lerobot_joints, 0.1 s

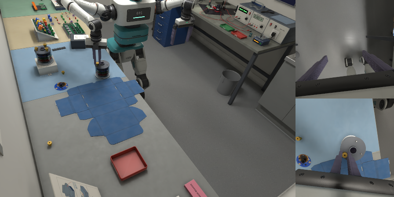R joints -11 116 8 110 -67 78 47, 376 -424 119, 0 0 -100, 42 91 0, 18. L joints 122 29 -103 82 -63 97 -129, 490 155 235, 0 0 -100, 0 -100 0, 128. Torso joints 299. Base. Camera 1541 -822 948, -59 44 -68, 50 86 11
{"right_j1.pos": -11.2, "right_j2.pos": 115.9, "right_j3.pos": 7.9, "right_j4.pos": 110.3, "right_j5.pos": -67.2, "right_j6.pos": 77.6, "right_j7.pos": 47.0, "right_grip.pos": 14, "left_j1.pos": 122.1, "left_j2.pos": 29.1, "left_j3.pos": -103.5, "left_j4.pos": 81.8, "left_j5.pos": -62.9, "left_j6.pos": 96.9, "left_j7.pos": -128.9, "left_grip.pos": 100, "t1.pos": 298.9, "forward.pos": 0.0, "left.pos": 0.0, "turn_left.pos": 0.0}

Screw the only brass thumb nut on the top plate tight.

{"right_j1.pos": -10.4, "right_j2.pos": 118.8, "right_j3.pos": 5.1, "right_j4.pos": 110.3, "right_j5.pos": -64.8, "right_j6.pos": 74.8, "right_j7.pos": 71.2, "right_grip.pos": 9, "left_j1.pos": 122.1, "left_j2.pos": 29.0, "left_j3.pos": -103.4, "left_j4.pos": 81.7, "left_j5.pos": -62.9, "left_j6.pos": 96.9, "left_j7.pos": -129.0, "left_grip.pos": 100, "t1.pos": 298.4, "forward.pos": 0.2, "left.pos": 0.0, "turn_left.pos": 0.0}
